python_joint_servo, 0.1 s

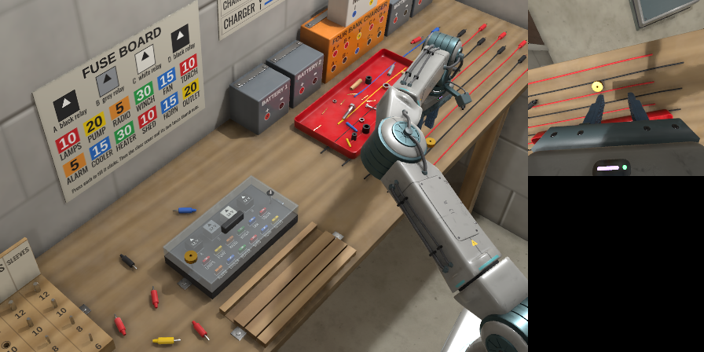R joints 20 72 -80 70 70 87 -73, 436 -509 85, 0 0 -100, 27 96 0, 42. Torso joints 496. Base. Camera 124 705 1150, 37 -59 -72, -84 -54 1
arm.servo_j([0.351, 1.265, -1.396, 1.223, 1.224, 1.520, -1.270])
arm.gripper.move(0.042)
torso.move(0.496)
base.move(0.000, 0.000, 0.000)

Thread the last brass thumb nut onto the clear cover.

arm.servo_j([0.456, 1.301, -1.349, 1.129, 1.236, 1.489, -1.493])
